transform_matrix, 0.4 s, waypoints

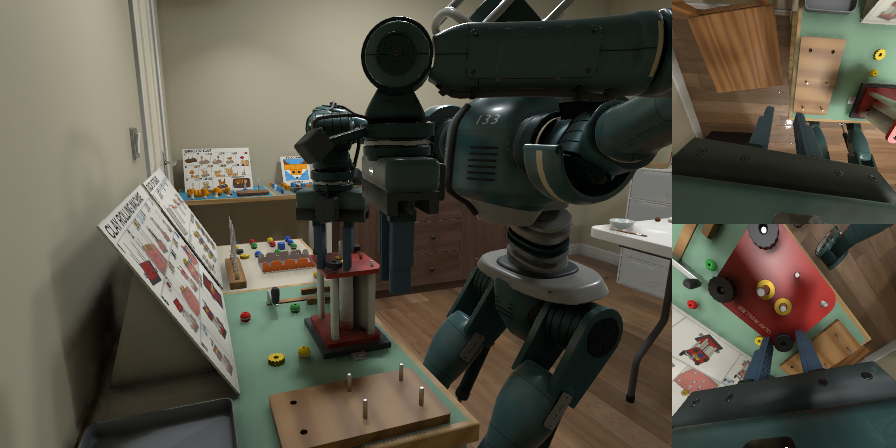R 438 106 159, -1 0 -100, -85 53 1, 33. L 454 371 227, 0 0 -100, -17 -99 0, 29. Base. Camera 633 746 372, -29 -93 -22, -95 30 -1
right matrix: -0.531 -0.848 -0.007 0.438 -0.848 0.531 0.004 0.106 0.001 0.008 -1.000 0.159; gripper: 0.033
left matrix: 0.986 -0.166 -0.004 0.454 -0.166 -0.986 -0.003 0.371 -0.004 0.004 -1.000 0.227; gripper: 0.029
base: 0.000 0.000 0.000

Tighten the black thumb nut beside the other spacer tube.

right matrix: -0.529 -0.848 -0.007 0.438 -0.848 0.529 0.004 0.106 0.001 0.008 -1.000 0.159; gripper: 0.000
